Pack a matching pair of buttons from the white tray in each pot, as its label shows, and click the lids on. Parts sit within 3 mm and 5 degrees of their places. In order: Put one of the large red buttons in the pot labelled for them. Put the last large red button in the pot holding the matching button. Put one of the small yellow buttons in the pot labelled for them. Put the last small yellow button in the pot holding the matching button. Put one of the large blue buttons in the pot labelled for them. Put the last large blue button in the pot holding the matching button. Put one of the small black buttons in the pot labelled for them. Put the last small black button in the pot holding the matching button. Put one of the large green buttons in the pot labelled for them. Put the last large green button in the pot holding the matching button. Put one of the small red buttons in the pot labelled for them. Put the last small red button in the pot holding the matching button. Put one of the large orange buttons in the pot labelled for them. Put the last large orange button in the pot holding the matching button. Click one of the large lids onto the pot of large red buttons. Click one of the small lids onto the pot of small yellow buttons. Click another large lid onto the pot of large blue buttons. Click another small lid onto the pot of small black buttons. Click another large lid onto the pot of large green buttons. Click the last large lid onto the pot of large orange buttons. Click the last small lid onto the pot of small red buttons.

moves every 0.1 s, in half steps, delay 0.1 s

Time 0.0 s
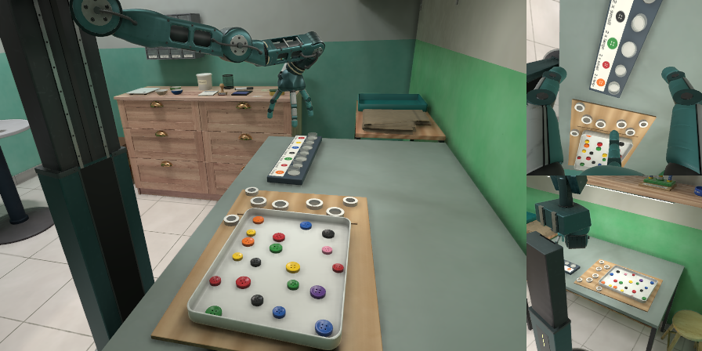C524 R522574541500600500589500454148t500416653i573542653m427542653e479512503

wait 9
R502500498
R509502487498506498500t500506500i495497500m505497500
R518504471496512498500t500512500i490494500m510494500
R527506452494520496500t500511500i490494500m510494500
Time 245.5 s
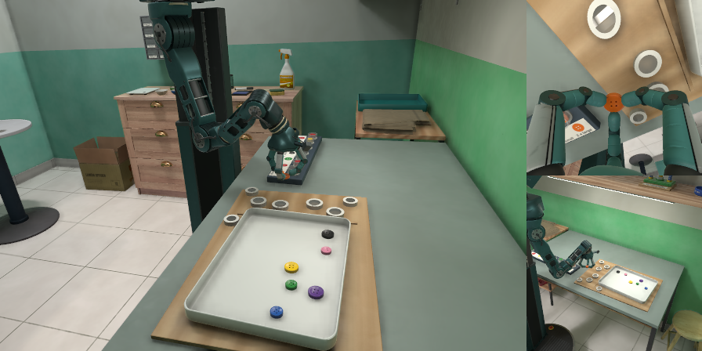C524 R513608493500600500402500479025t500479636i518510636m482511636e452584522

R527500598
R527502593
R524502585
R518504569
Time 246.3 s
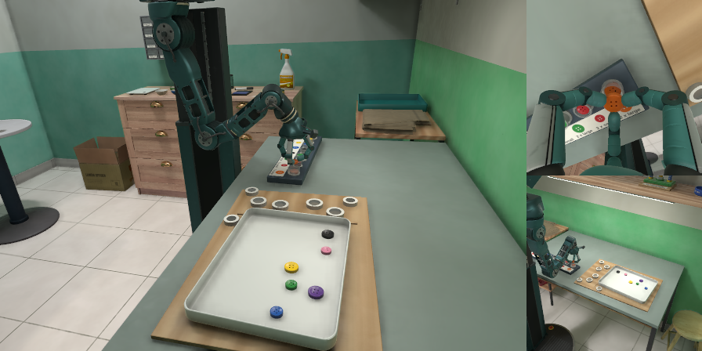C524 R522610524500600500402500479025t500479636i518510636m482511636e450586535

hold
R500500500
hold
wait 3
R500506500i492494494m508494494
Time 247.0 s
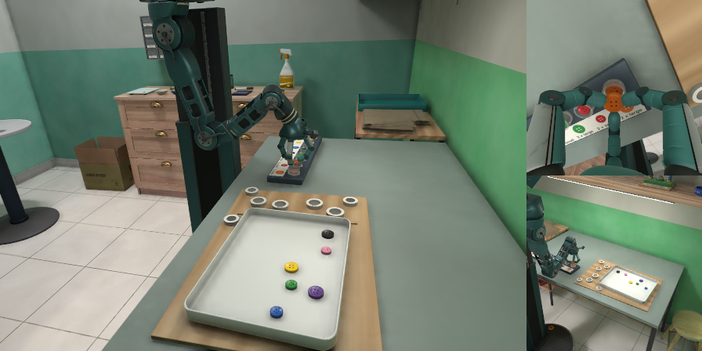C524 R522610524500600500402500479025t500479636i518510636m482511636e450586535

R500512500
R500518500
R500520500
R500516500
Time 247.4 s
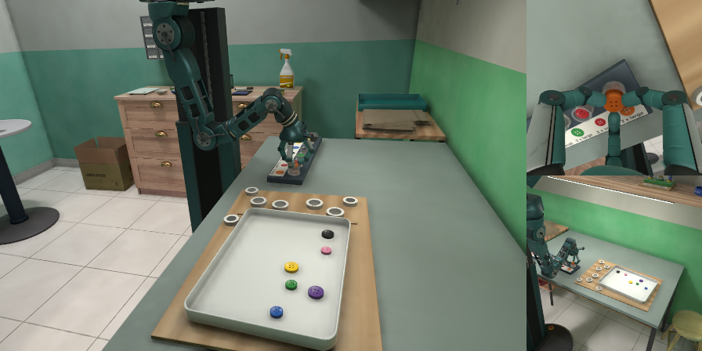C524 R522613524500600500402500479025t500479636i518510636m482511636e449586535

R500510500
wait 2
R500500500
Rt500505498i492494494m508494494
Rt500503498i494495496m506495496
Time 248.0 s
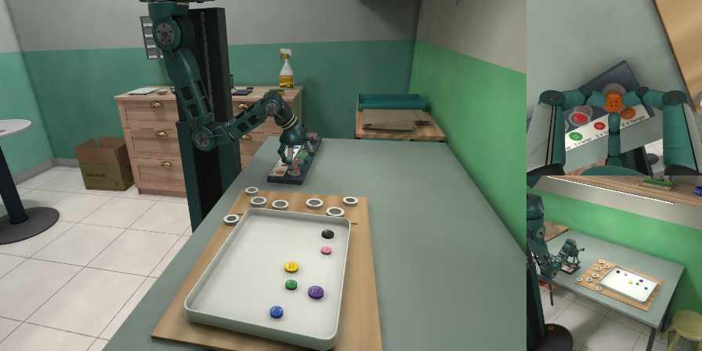C524 R522615524500600500402500479025t500479636i518510636m482511636e448587536

Rt500501500i498498499m502498499
Rt500499500i501500500m499500500
Rt500498500i501501500m499501500
Rt500497500i502501500m498501500
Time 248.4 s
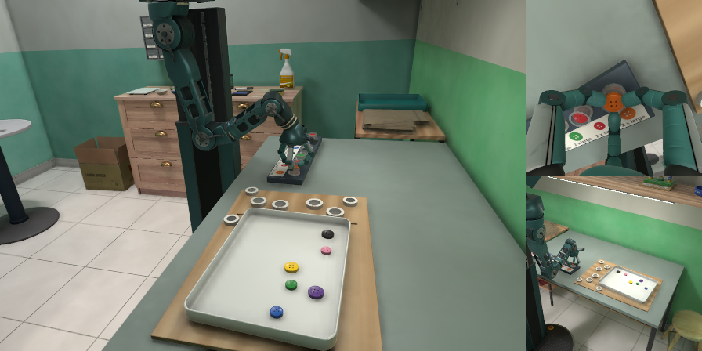C524 R522615524500600500402500479026t500478636i518510636m482511636e448587536

Rt500497500i504502500m497502500
hold
hold
hold
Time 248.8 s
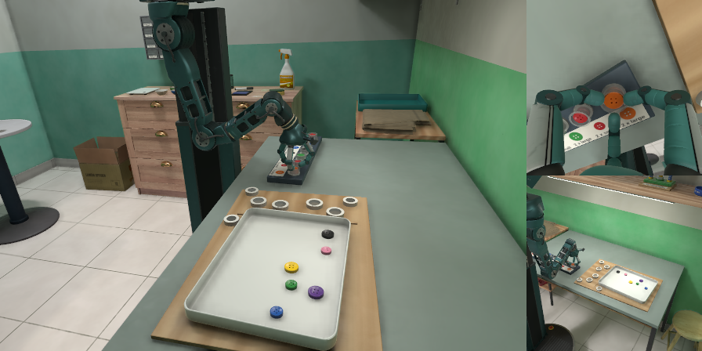C524 R522615524500600500402500479033t500475636i521512636m479512636e448587536

hold
R500490500t500498500i502501500m498501500
R500480494t500492501i507504501m493504501
R506470474t500491503i509505504m491505504
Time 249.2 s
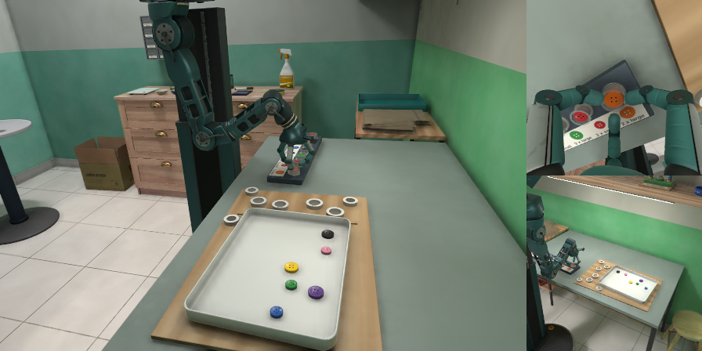C524 R522614524500600500402500479035t500474636i523513636m478513636e448587535

R512468450t500493503m493504504
R517478425
R520490406t500499501
R521498399
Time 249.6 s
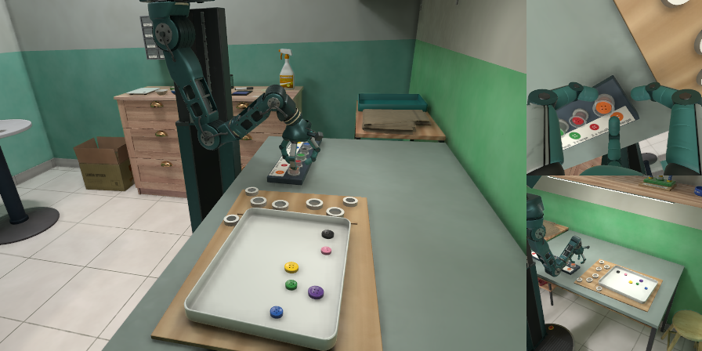C524 R525609512500600500402500479053t500466639i530518640m470517640e454585531

R520500398
R520500398
R521500399
R520506406t500499501
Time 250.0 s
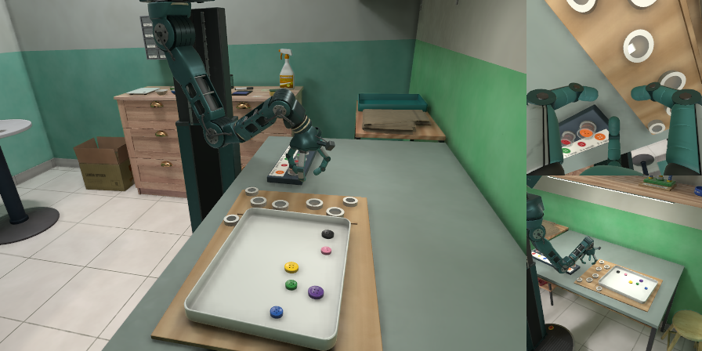C524 R530609489500600501402500479053t500466639i531518640m470517640e462580520

R517514416
R513526439
R510532460
R504528480
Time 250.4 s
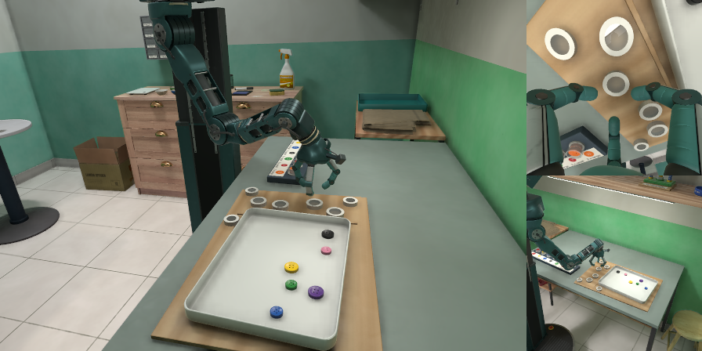C524 R533613473500600501402500479054t500465640i531518640m470517640e467574510

R500520494
R500510500
hold
hold
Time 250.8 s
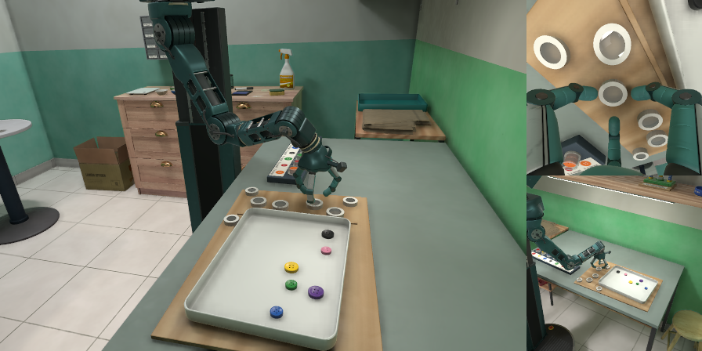C524 R534617471500600500402500479054t500465641i531518640m470517640e467573509

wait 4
R500508503
R500516503
R501524502
R501528502
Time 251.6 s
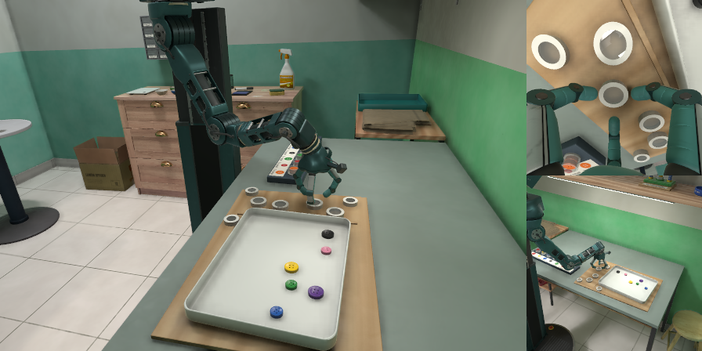C524 R534618472500600500402500479054t500465641i531518640m470517640e467574509

R500524503
R500514500
R500506500
hold
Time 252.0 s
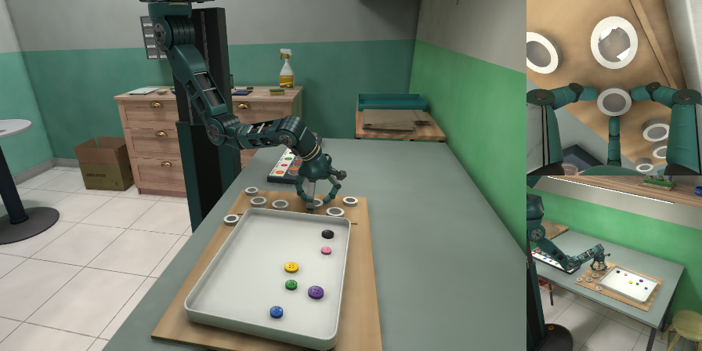C524 R534623472500600500402500479054t500465641i531518640m470517640e466574510

hold
hold
Rt500505496i495497496m504498496
hold
R500498500m504498497
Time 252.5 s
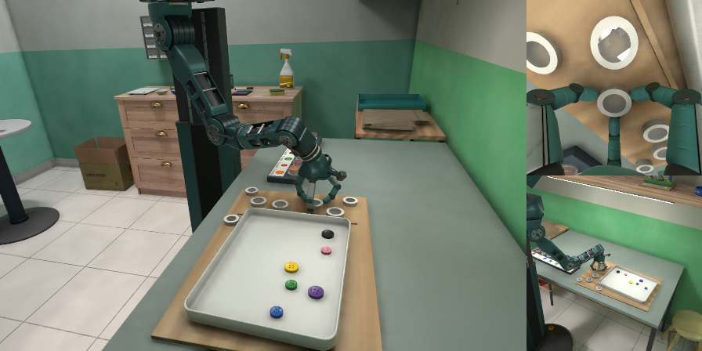C524 R534623472500600500402500479049t500467639i529516639m471517639e466574510

Rt500501500i501501500m503498499
Rt500499501i499499499m502499499
Rt500502499i495497497m504497497
Rt500505498i491495495m507496496
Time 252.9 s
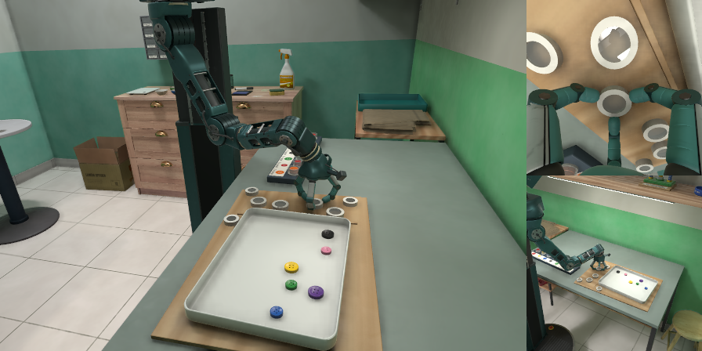C524 R534623472500600500402500479046t500468638i528516637m474515637e466574510

Rt500507497i491495495m508496496
Rt500505497i493496497m506496497
Rt500506496
Ri492495497m507496497
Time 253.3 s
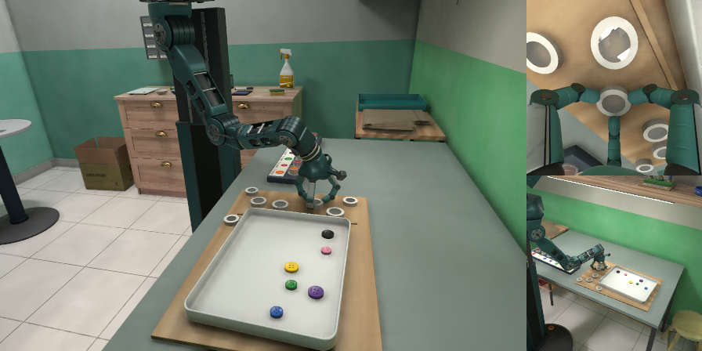C524 R534623472500600500402500479043t500469637i526515636m475514636e466574510

hold
hold
R500498500
R500494500
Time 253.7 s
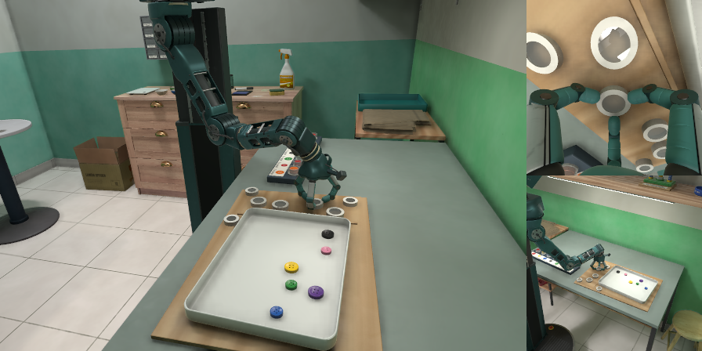C524 R534623472500600500402500479043t500469636i526515636m475514636e466574510

R500486500
R500474500
R500452506500498500500
R500436516500496500500
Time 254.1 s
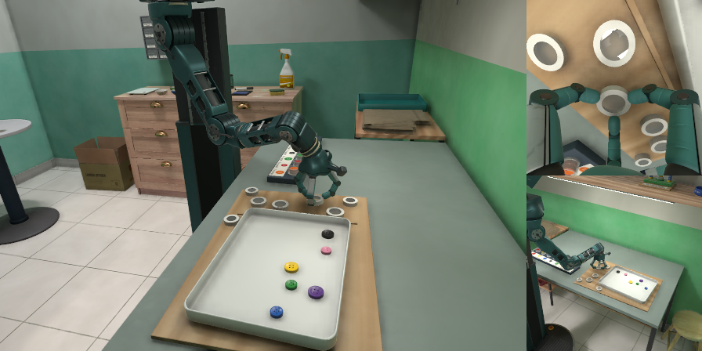C524 R534619472500600500402500479043t500469636i526515636m475514636e467574510

R505446549500492500500i493494496m507495497
R509464584500490500500i493494496m507495497
R512482606501490502500i493494496m507495496
R512494609501490502500i493494496m507495496
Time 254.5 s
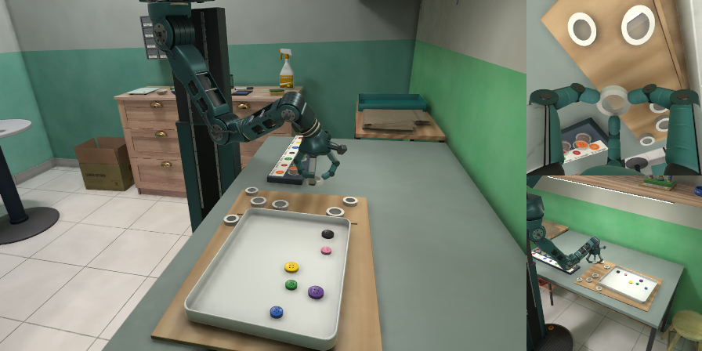C524 R535608485501600500404501473043t500469636i526515636m475514636e467575513

R512500609500490500500i493494496m507495496
R512502609500490500500i493494496m507495496
R512500609501488502500i493494496m507495496
R511500607501488502500i493494496m507495496
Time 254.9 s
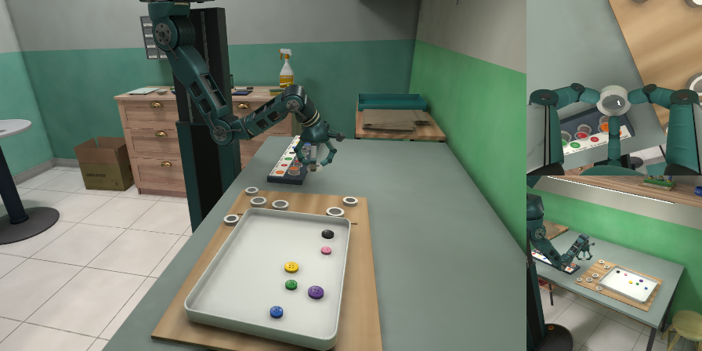C524 R538608509500600499406500465043t500469636i526515636m475514636e466579524

R512500609502490499500i493494496m507495496
R512500609502490499500i493493496m507495496
R512500609500490500500i493493496m507494496
R512500609500490500500i493493496m507494496
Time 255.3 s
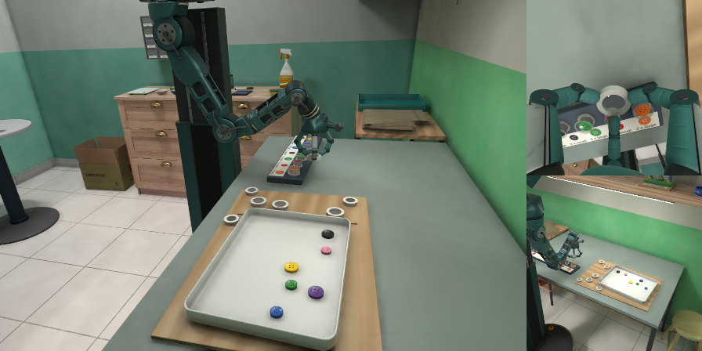C524 R541608533500600500409500458043t500469636i526515636m475514636e466580533

R513500607502490499500i493493496m507494496
R513500607502490499500i493493496m507494496
R512500609501490502500i493493496m507494496
R512498609501490502500i493493496m507494496
